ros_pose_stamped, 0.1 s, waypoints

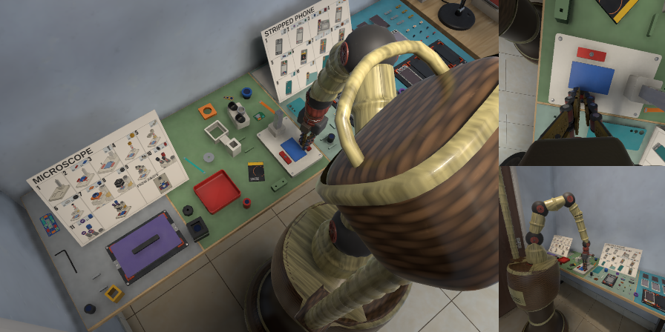R 371 -305 850, 1 1 -100, 100 5 1, 7. Base. Camera 42 404 2092, 29 -35 -89, -73 -68 3
pose: {position: {x: 0.3710, y: -0.3046, z: 0.8500}, orientation: {x: 0.691, y: 0.723, z: 0.004, w: 0.000}}
gripper: {position: 0.0068}
base: {forward: 0.0000, left: 0.0000, turn_left: 0.000}

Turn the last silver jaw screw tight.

pose: {position: {x: 0.3752, y: -0.3066, z: 0.8493}, orientation: {x: 0.913, y: 0.409, z: 0.002, w: -0.002}}
gripper: {position: 0.0002}
base: {forward: 0.0003, left: 0.0010, turn_left: 0.000}
